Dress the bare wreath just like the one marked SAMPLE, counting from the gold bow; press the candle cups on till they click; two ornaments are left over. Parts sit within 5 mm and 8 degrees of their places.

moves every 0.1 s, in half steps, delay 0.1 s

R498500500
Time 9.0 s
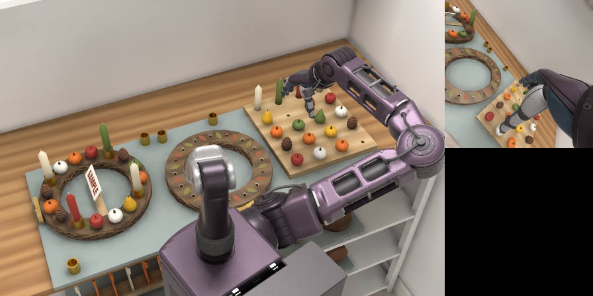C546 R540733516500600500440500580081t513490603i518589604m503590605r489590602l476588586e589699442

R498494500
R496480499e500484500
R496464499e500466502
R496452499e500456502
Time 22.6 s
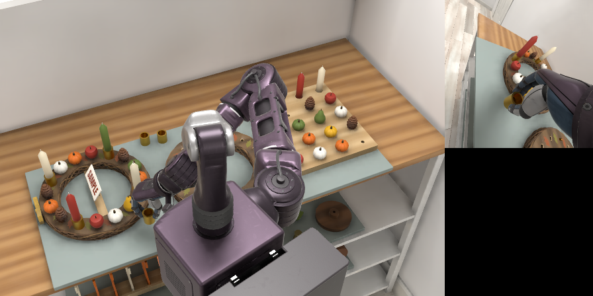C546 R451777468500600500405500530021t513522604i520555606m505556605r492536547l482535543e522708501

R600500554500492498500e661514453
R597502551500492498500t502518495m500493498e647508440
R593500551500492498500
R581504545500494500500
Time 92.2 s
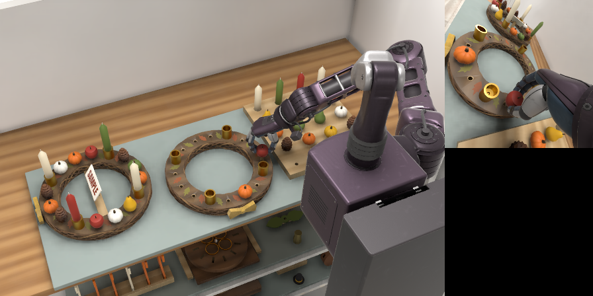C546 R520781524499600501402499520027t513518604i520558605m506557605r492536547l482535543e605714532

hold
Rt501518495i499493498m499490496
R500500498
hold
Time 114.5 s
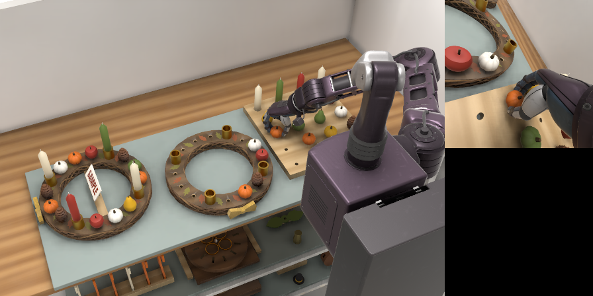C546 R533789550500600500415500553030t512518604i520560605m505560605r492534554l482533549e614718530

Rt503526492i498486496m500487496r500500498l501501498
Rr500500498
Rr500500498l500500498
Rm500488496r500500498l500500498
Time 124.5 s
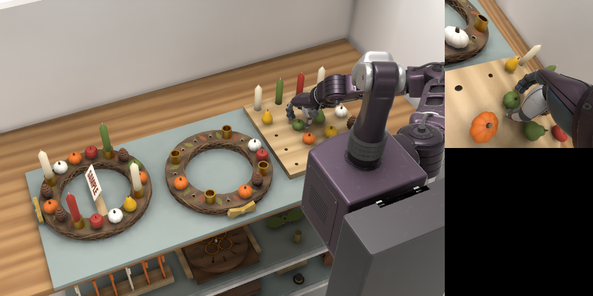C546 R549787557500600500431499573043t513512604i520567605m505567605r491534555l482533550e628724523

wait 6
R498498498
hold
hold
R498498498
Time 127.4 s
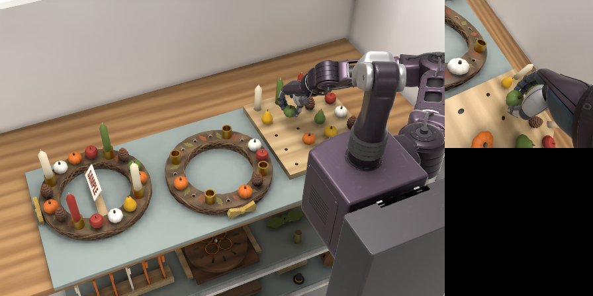C546 R539773555499600501431499573029t513519604i520560605m505560605r492534550l482533545e624719526

R387496478t501521494m500489497r500501498e397510526
R387498478i499489498e397510518
R386498476r500501498l500501499e393504512
R388500476t501520494e394504504
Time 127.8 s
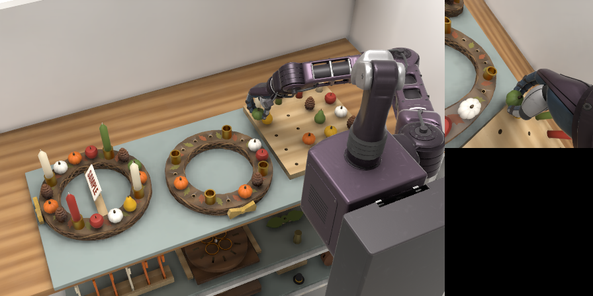C546 R516772551500600500431500573029t513519604i520560605m505560605r492535548l482534543e603719531

R389500478t501519495
R387498478t501517496i499490498m500490497
R388500476i499491498m500491497
R393502478t501516496m500492497
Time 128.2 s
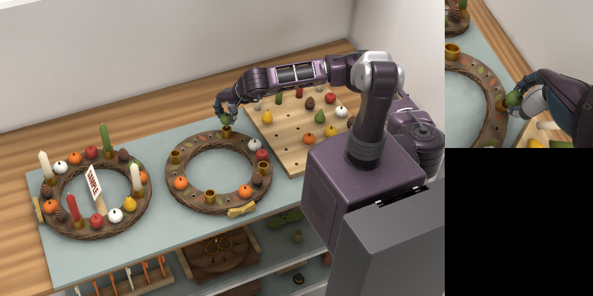C546 R493772546500600500431500573029t513518604i520560605m505560605r492536547l482535543e580720531

R401506480t501516496i498493498
R423516484
R449524489t501518495i499492498
R476526495t502521495i499490498m500490497
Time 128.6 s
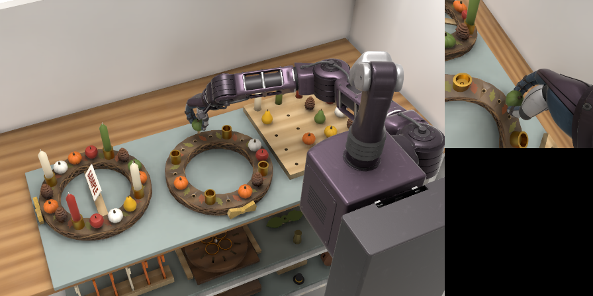C546 R475775542500600500431500573030t513518604i520560605m505560605r492536547l482535543e561721524

R492520498t502523493i499488497m500489496
R500510498m500488496
hold
Rm499489496
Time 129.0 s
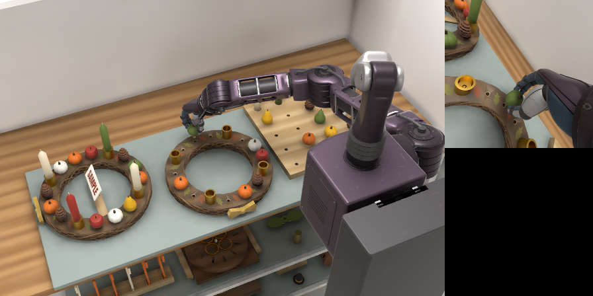C546 R473778542500600500431499573029t513518604i520560605m506560605r492536547l482535543e557724522

hold
Rt502521494i498489497
hold
Rt502520495m500490497
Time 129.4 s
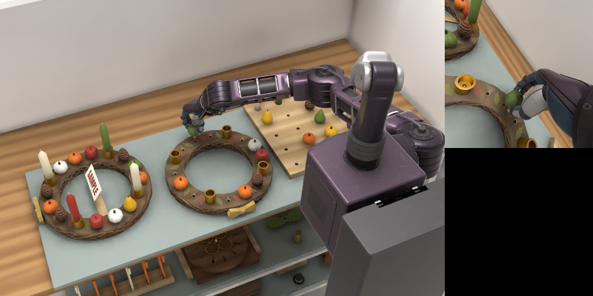C546 R473778542500600501431499573029t513518604i520560605m505560605r492536547l482535543e557724522

Rt501519495i499490498
R502500498
hold
hold
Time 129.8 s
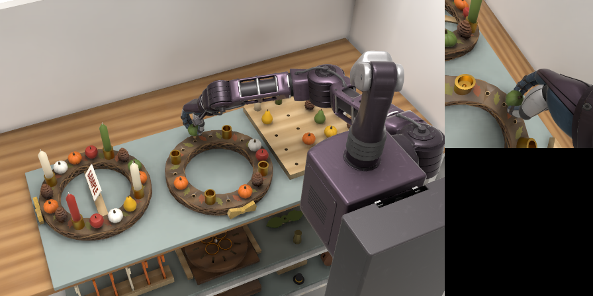C546 R474778542500600501431499573029t513518604i520560605m505560605r492536547l482535543e557724522

hold
Rt501518495m500491497
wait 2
R498506496t501519495
R498512496t501520495m500490497
R500514496
R500510498
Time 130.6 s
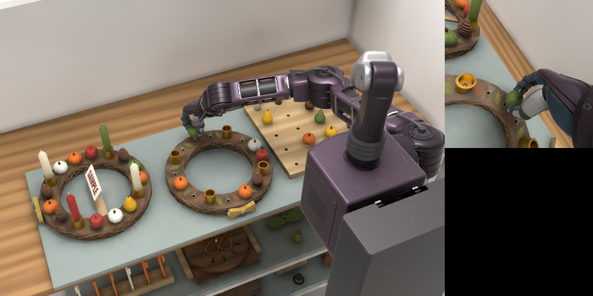C546 R473780542500600500431499573029t513518604i520560605m505560605r492536547l482535543e557725522

R500508500
R500506500
R500506500
R500504498
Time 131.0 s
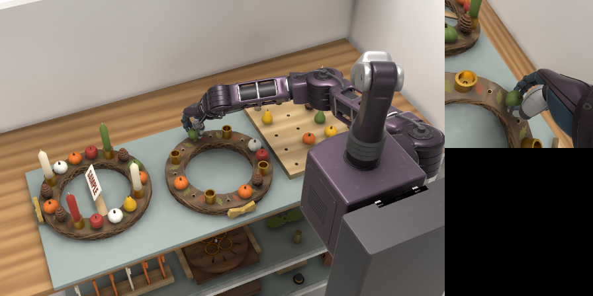C546 R474782542500600500431499573029t513518604i520560605m505560605r492536547l482535543e557726521

Rt500519495m500491497
hold
hold
R500508498
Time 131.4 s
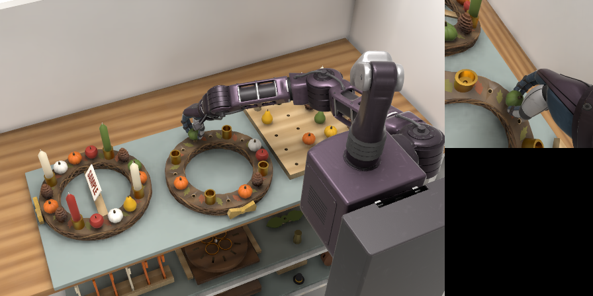C546 R474783542500600501431499573029t512518604i520560605m505560605r492536547l482535543e557726521

R500516498
R500518498
R500514498
hold
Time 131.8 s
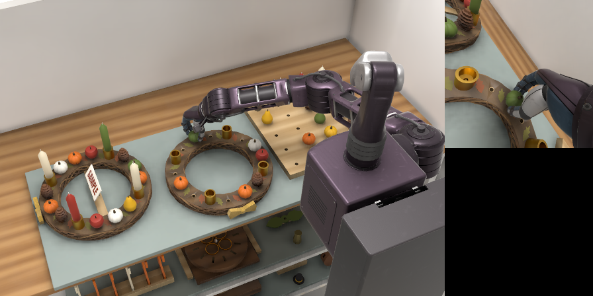C546 R474785543500600500431499573029t512518604i520560605m505560605r492536547l482535543e557728521

R500502496
hold
hold
hold
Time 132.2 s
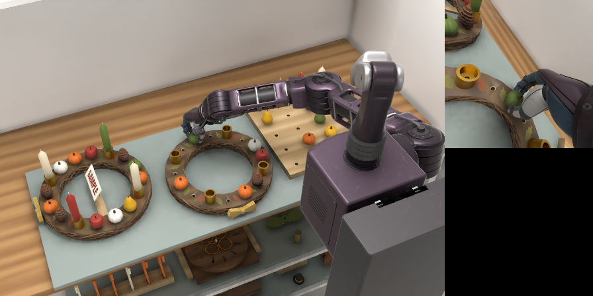C546 R474786542500600501431499573029t512518604i520560605m505560605r492536547l482535543e556729520

Rt501509498i499495499m500495499
Rt501500500i500499500m500499500
Rt500498500i500502500m500502500
Rt500496500i500504500m500504500
Rt500494500i500507500m500507500r500500501l500500501
Rr500497503l500499504
Rt500497500r500498505
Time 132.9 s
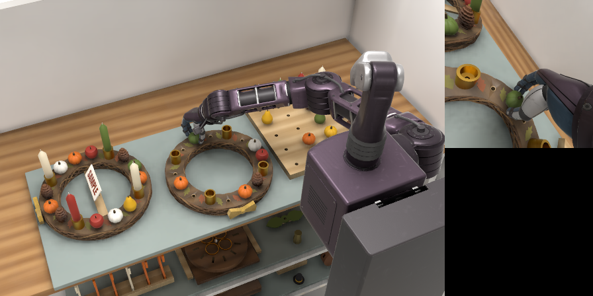C546 R473786542500600501431499573036t512515605i520563605m505563606r492536547l482535543e556729520

Ri500501500m500501500r500499503
R500488498t500501500r500500502l501499503
R500470498500502500500r500500502l501499503
R514450503500508500500
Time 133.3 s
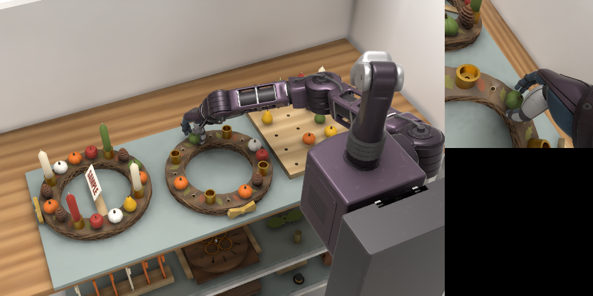C546 R474786542500600500431499573044t512511605i520567606m505568606r492534551l482533547e557728520

R539436512500518500500r500500502
R566442524500526500500r500500502l500500501
R588466533500532500500
R598488536498534500500r500500502
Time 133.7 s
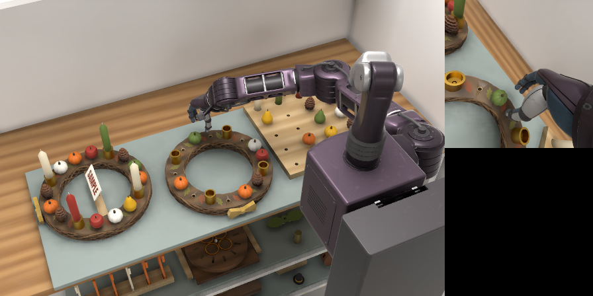C546 R480775545499600501440499580043t513512605i520567606m505568606r492534554l482533549e563722525

R602496538500536498500e573472524
R602498538500538498500e565450520
R604500538500540498500e559440515
R604502538498538498500
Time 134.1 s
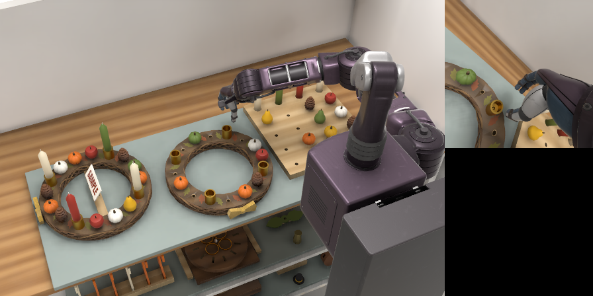C546 R501773554499600501461499592043t513512605i520567606m505568606r492534556l482533550e577716530

R604504540500536498500
R592528533500532498500
R569550524500528500500e528504502
R539566514500518500500
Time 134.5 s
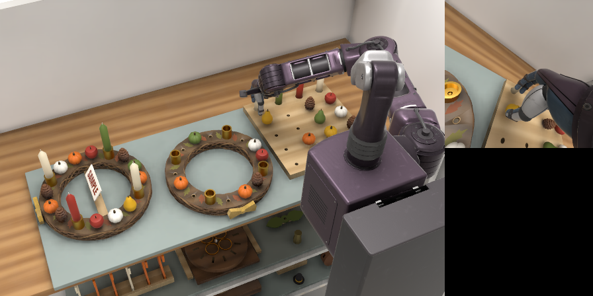C546 R521775562500600501486499599043t513512605i520567606m505568606r492534556l482533550e590712532

R514560505
R504546498
R500530496
R500516498
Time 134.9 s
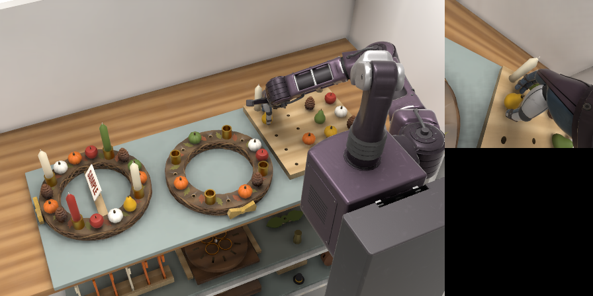C546 R527787564500600500494500600043t513512605i520567606m505568606r492534556l482533550e590716532

hold
hold
hold
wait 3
R498500496t500505500i500495500m500494500
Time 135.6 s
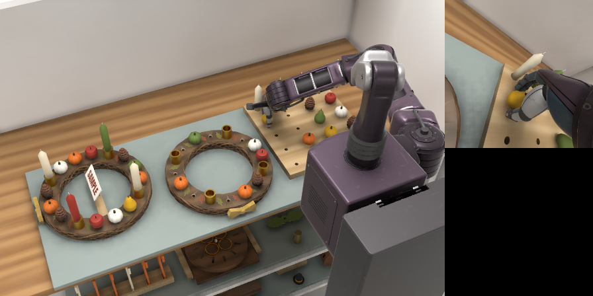C546 R527790564500600501494499600043t513512605i520567606m505568606r492534556l482533550e590717532

hold
R498500496t500505500i500495500m500494500
Rt500504500i500494500m500495500
Rt500504500
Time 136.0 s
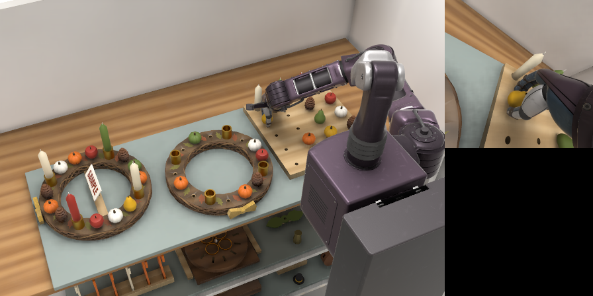C546 R527790564500600501494499600033t513516605i520562606m505561606r492534556l482533550e590718532

Rt500501500i500498500
Rt500507498i499497499m500496498r500500499l500500499
R500496496t501513497i499495498m500494497r500500497l501500498
R500488496t501516496i499493498m500493497
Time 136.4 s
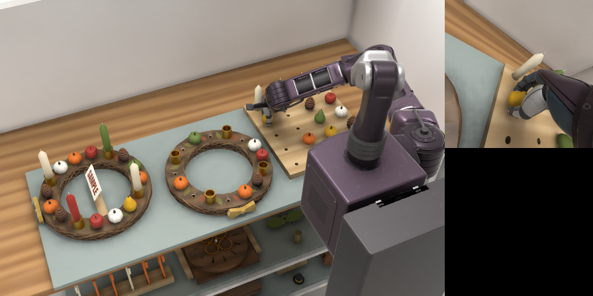C546 R527790564500600501494499600028t513518604i520559605m505559605r492534555l482533549e590718532

R498476498t501514497l501500498
R498464498t501514497m500493498r500500498l501500498
R498456496i499493499r500500498
R485450483r500500498l500500498
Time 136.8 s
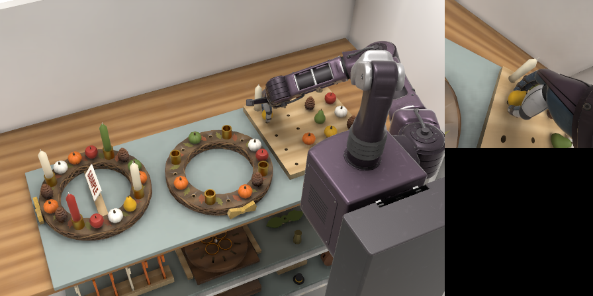C546 R526785564499600501494499600027t513519604i520559605m505559605r492533552l483533547e591715532

R470448466
R451462447r500500498l500500498e444438493
R438482433e419434487
R434494430e413450481
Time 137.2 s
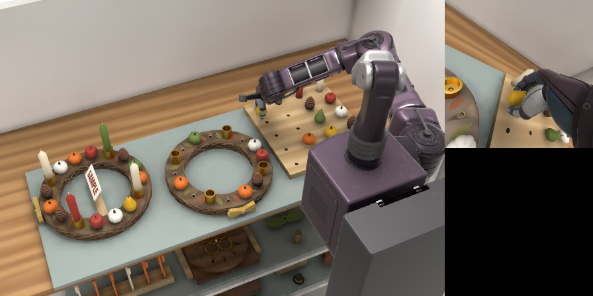C546 R520776556499600501493499600027t513519604i520558605m505558605r492533550l482533545e586707532

R440502433r500501498l500501499
R455506448
R470512464
R483514481
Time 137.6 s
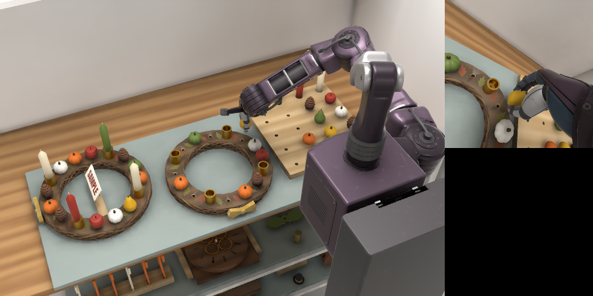C546 R509777544500600501494499600027t513519604i520558605m505558605r492534548l482534544e572702528

R491514490
R498508496r499501499l500501499
hold
hold
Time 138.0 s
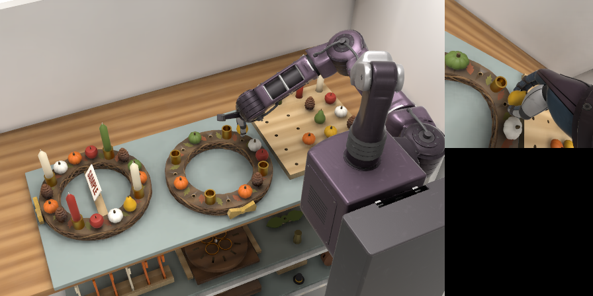C546 R507779543500600501494499600027t513519604i520558605m505558605r492535548l482534543e569704527

hold
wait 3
R498508496
R496516496
R496518496
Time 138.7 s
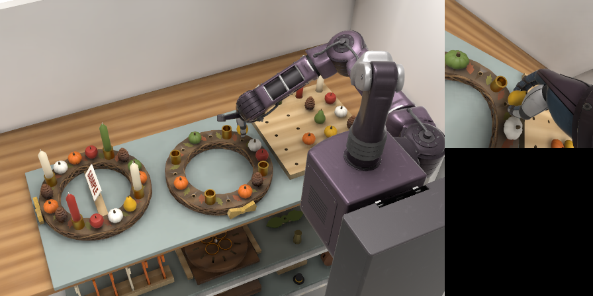C546 R507781543500600501494499600027t513519604i520558605m505558605r491535547l482535543e569704528

R498514498
R500510498
R502506500
R500504498
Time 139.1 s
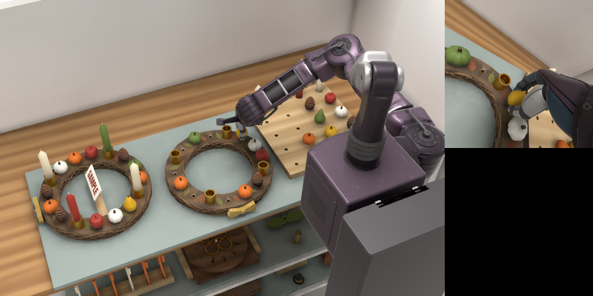C546 R507783543500600501494499600027t513519604i520558605m505558605r491535547l482535543e568706527

R500504498
hold
hold
hold
R500508498
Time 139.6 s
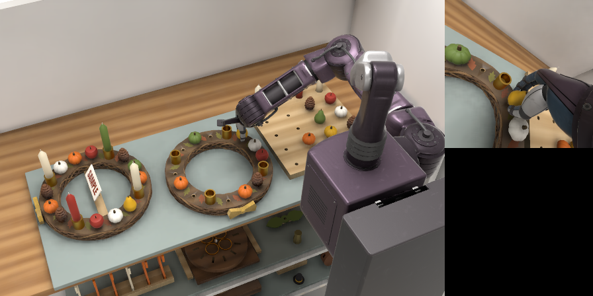C546 R507784543500600501494499600027t513519604i520558605m505558605r491535547l482535543e568707527

R500516498
R498518496
R498516496
hold
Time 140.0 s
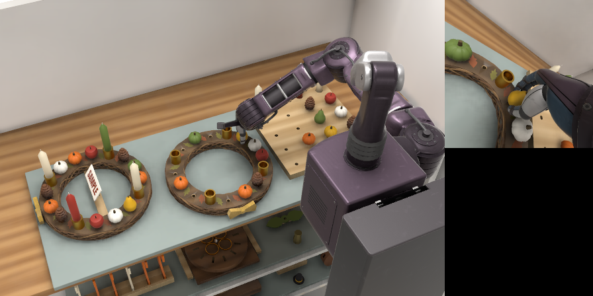C546 R507787543500600501494499600027t513519604i520558605m505558605r491535547l482535543e567709527

R500502498
hold
hold
Rt500507498i500497499m500497499r500501500
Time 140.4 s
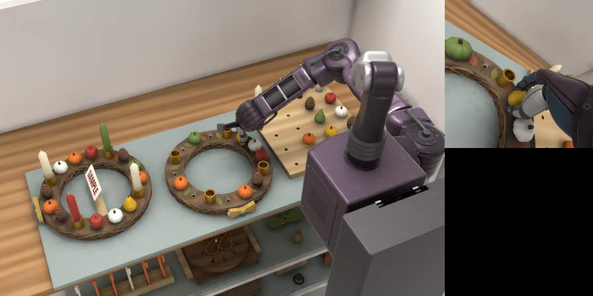C546 R507788543500600501494499600026t512519604i520558605m505558605r491535547l482535543e567710527

Rt501500500i500500501m500499500r500500499
Rt500498500i500502500m500502500r500499500
Rt500496500i500504500m500504500r500499500
Rt500493500i500508499m500508500r500500501l500500501
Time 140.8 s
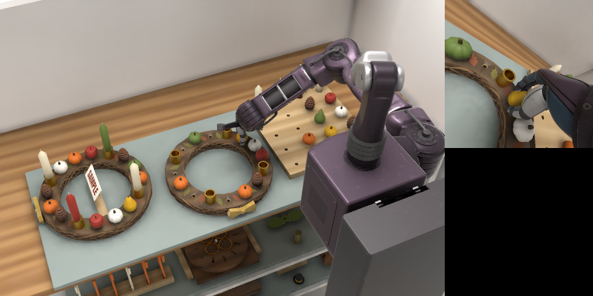C546 R507788543500600501494499600030t513517604i520560606m505560605r491535547l482535543e567710527

Rr500501504l500499504
Rt500496500r500499504
Rt500499500r500499503l500499502
R500490498r500499505l501498503
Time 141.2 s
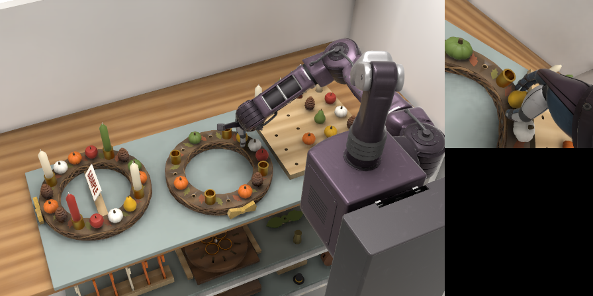C546 R507788543500600501494499600043t512511604i520567605m505567605r492534551l482534546e567710527

R500472498r500500504l501499503
R504448500l501499502
R512426505l500500501
R533426518r500500501l500500501
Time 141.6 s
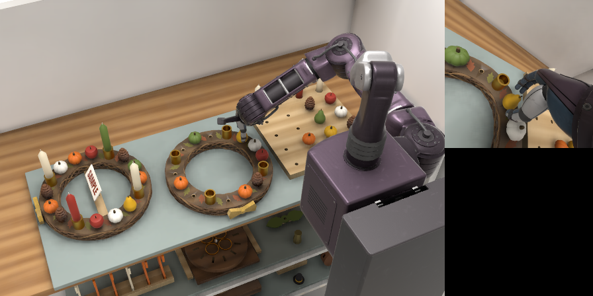C546 R508781543499600501494499600043t512511604i520567605m505567605r492534555l482532549e568706528

R560448537e563450508
R581474551e577464510
R589490557
R591498557
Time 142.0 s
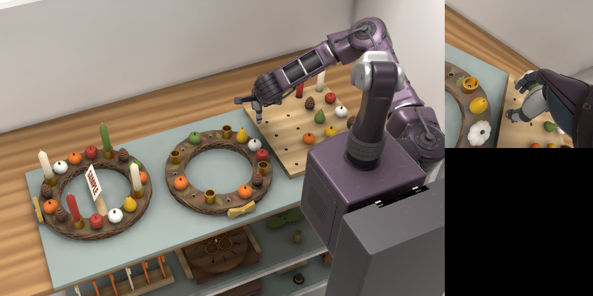C546 R521772552499600501494499600043t512511604i520567605m505567605r492534556l482532550e580696529

R589498557
R589500555
R589500555e586514495
R589502555e588530493
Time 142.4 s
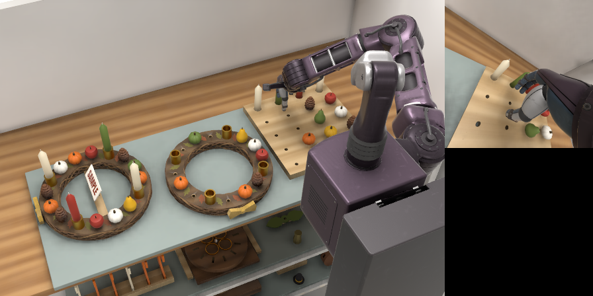C546 R539772564499600500494500600043t512511604i520567605m505567605r492534556l482532550e598696531

R589508557e582532489
R579526552
R562550538
R537560524
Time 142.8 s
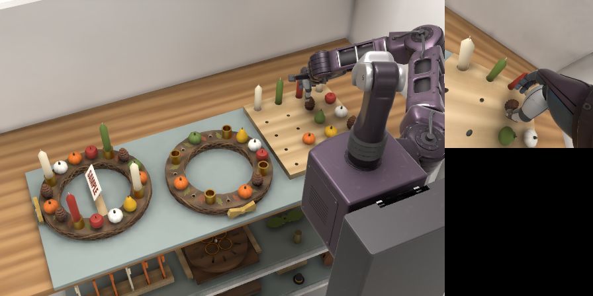C546 R556776576499600500493500600043t512511604i520567605m505567605r492534556l482532550e614702529

R515556509
R502542500
R500528496
R500516498
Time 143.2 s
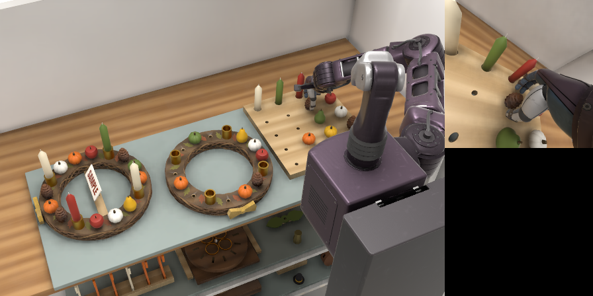C546 R560786578500600500494500600043t512511604i520567605m505567605r492534556l482532550e615708529

hold
hold
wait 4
R498498496t500506500i500494500m500494500
Rt500512500i500488500m500488500
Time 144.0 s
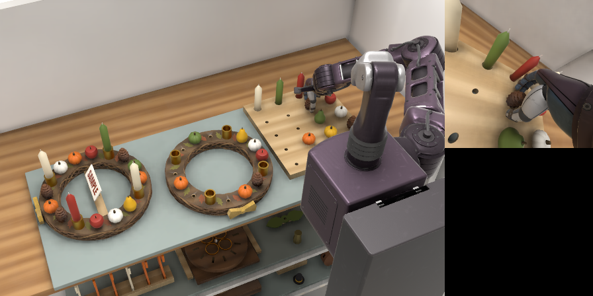C546 R560788578500600501494499600043t512511604i520567605m505567605r492534556l482532550e615710530

Rt500506500i500494500m500494500
R500498496t501507499i499498500m500497499r500500499
Rt501515496i499495499m500495498r500500498l500501498
Rt502524492i499489497m500489496r500500497l501500498
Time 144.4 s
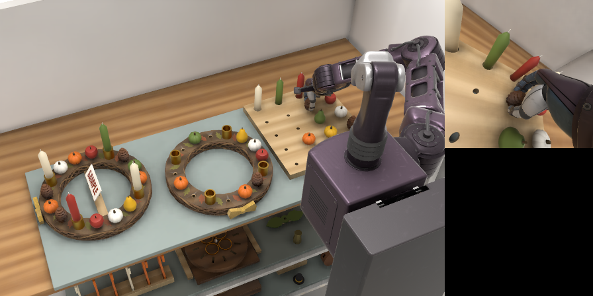C546 R560788578500600501494499600028t513519604i520560605m505560605r492534555l482532550e615710530

Ri499488497
R498496498t502522492i498486496m500487495r500500498l501500498
R498488498r500500498
R498476498r500500498l500500498
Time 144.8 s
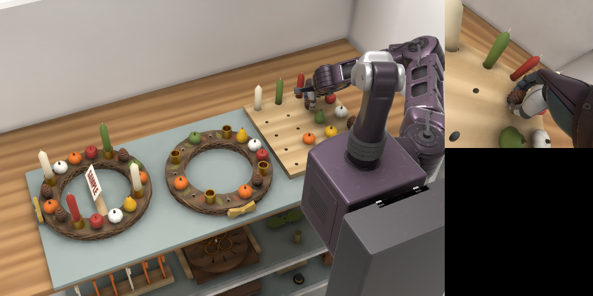C546 R560788578500600501494499600023t512523603i520559605m505559605r492534553l483533548e615710530

R500464498t503523492m500488496r500500498l500500498e516494495
R498454496e516492495
R483442489500496500500r500500498l500501498
R461434480500492500500
